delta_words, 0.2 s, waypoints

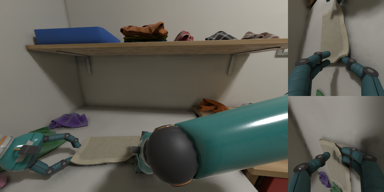R -9 286 266, -20 72 67, -7 67 -74, 26, tips 0 -22 145, 12 21 146, -12 21 146. L -252 286 262, 59 62 51, -7 67 -74, 26, tips 0 22 145, 12 -21 146, -12 -21 147. Base. Head 3 17. Camera 1085, 0 30 96, 100 0 0

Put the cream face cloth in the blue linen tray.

R right 4 up 4 near 14 tipaway 0 close 1t500500500i500500500m500500500 L left 6 up 4 near 11 tipaway 0 close 1t500500500i500500500m500499500 E501500
